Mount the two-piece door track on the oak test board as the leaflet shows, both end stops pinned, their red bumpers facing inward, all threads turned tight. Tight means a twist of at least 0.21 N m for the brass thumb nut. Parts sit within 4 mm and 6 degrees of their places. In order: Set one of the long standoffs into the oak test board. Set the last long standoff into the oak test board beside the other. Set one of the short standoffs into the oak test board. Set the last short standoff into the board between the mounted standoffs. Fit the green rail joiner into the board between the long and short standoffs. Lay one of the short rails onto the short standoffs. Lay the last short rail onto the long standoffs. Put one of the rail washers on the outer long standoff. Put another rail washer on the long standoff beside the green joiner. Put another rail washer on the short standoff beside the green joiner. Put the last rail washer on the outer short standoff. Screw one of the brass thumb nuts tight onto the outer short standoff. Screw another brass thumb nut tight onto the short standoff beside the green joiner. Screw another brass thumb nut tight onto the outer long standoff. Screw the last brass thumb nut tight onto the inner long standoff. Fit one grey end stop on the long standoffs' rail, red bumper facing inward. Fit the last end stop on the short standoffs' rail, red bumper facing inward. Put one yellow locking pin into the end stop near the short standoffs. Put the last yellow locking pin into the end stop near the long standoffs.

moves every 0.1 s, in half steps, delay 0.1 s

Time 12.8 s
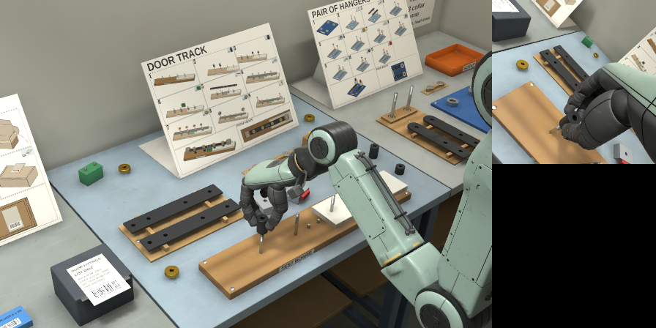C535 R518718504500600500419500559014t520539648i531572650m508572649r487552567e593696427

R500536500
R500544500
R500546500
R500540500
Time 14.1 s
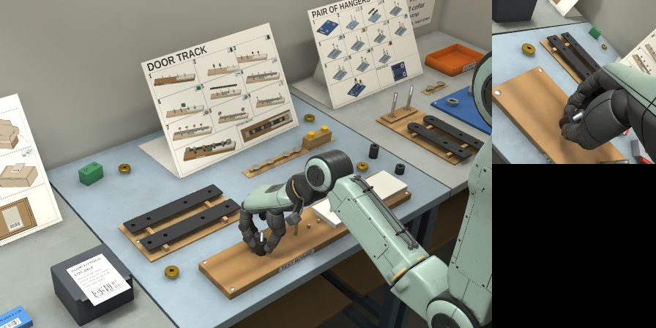C535 R518732504500600500419500559015t520538648i531572650m508572649r487552567e596696423

hold
Rt500499500i500501500m500501500
Ri500501500
Rt500498500i500503500m500503500
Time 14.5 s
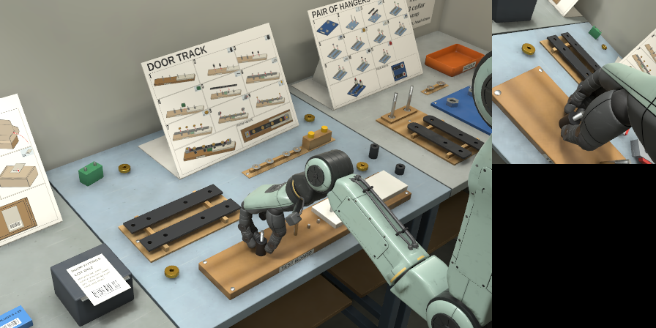C535 R518732504500600500419500559018t520536649i531574650m508574649r487552567e596696423

Rt500493500i500507500m500508500r500499504
Rt500489500i500510500m500512500r500498506
Rt500492500i500509500r500499506
Rr500499507
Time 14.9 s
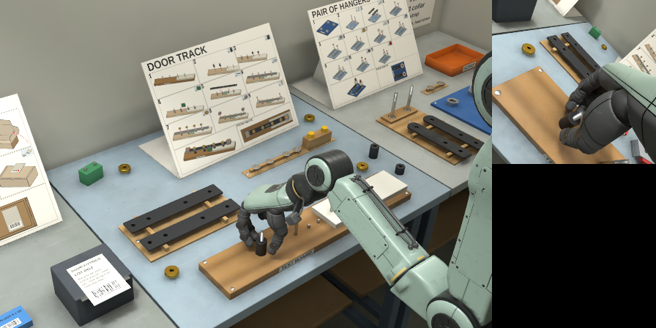C535 R518732504500600500419500559038t520527649i531583650m508584649r487550572e596696423

Rr500499506
Rr500498505
Rr500499503
hold
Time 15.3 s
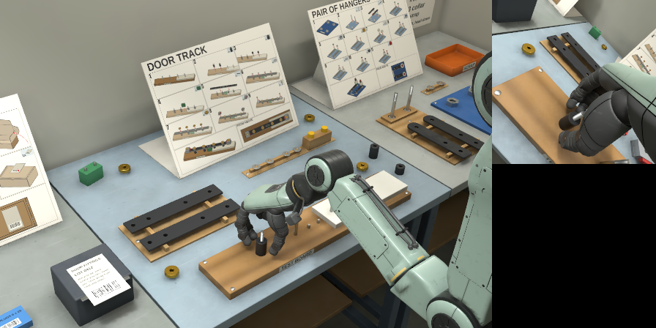C535 R518732504500600500419500559041t520526649i531585650m508586649r487548579e596696423

hold
R500482500
R502460502
R510436514498504500500
R523428531498508500500
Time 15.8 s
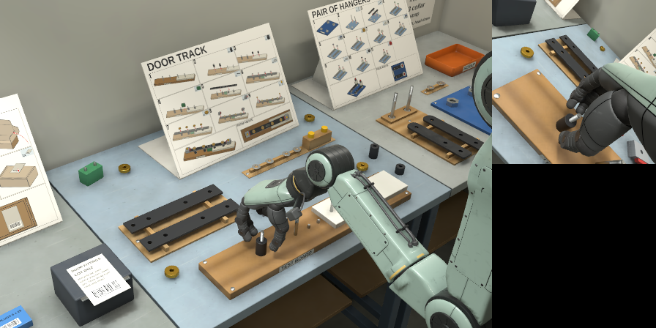C535 R519726504500600500419500559041t520526649i531585650m508586649r487548579e594696426

R546446561500514500500
R567476588500518500500
R578494598498522498500
R579502600500524498500
